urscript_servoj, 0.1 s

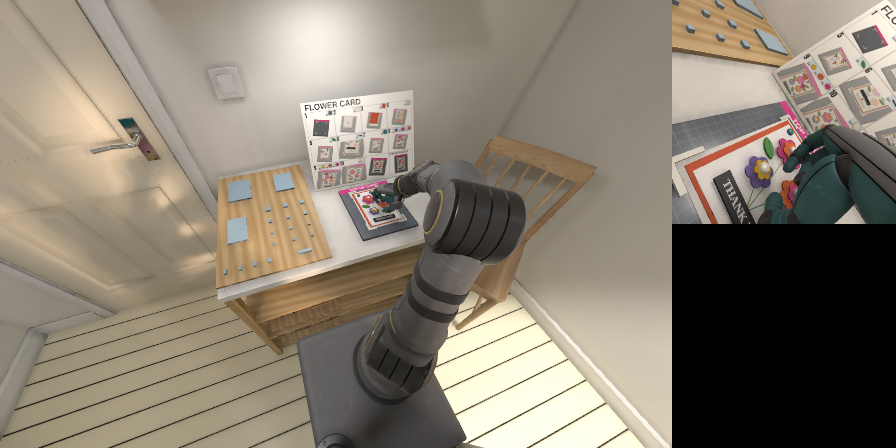R joints 51 15 18 109 40 39 -81, 465 -170 43, 1 0 -100, 95 31 0, 14, tips 14 21 91, 14 58 92, 5 37 62. Torso joints 430. Base. Head -18 50. Camera 13 135 578, 61 -20 -77, -31 -95 0
servoj([0.8859, 0.2648, 0.3074, 1.9102, 0.7054, 0.6806, -1.4152])
rq_move(210)
set_thumb([0.014, 0.021, 0.091])
set_index([0.014, 0.058, 0.092])
set_middle([0.005, 0.037, 0.062])
set_torso([0.430])
set_base([0.000, 0.000, 0.0000])
set_head([-0.3128, 0.8725])

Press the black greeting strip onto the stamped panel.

servoj([0.8682, 0.1679, 0.2810, 2.0367, 0.7233, 0.5503, -1.2613])
set_thumb([0.014, 0.020, 0.091])
set_middle([0.005, 0.037, 0.063])
set_base([0.000, 0.000, -0.0001])
set_head([-0.3106, 0.8728])
